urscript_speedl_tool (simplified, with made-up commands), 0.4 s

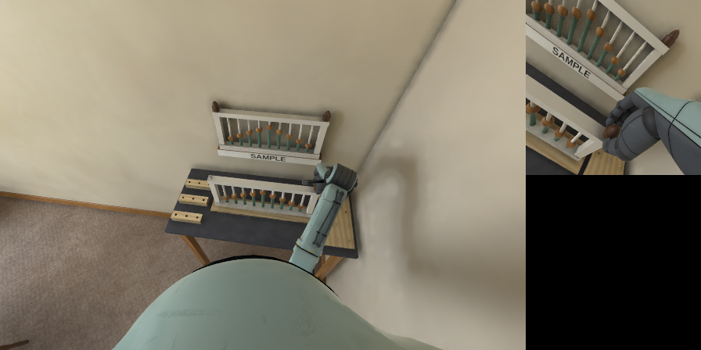R 228 742 506, -1 100 0, 15 0 99, 23, tips 19 35 149, 31 77 150, 8 77 150, -14 50 71. Base. Head -9 53. Camera 1803, 0 79 61, 100 0 0

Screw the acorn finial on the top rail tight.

speedl(in_tool([-0.001, -0.001, 0.000, 0.01, -0.02, 1.34]), a=5)
rq_move(237)
set_thumb([0.000, 0.000, 0.000])
set_index([0.000, 0.000, 0.000])
set_middle([0.000, 0.000, 0.000])
set_ring([0.000, 0.004, -0.009])
set_base([0.000, 0.000, 0.000])
set_head([0.00, 0.00])
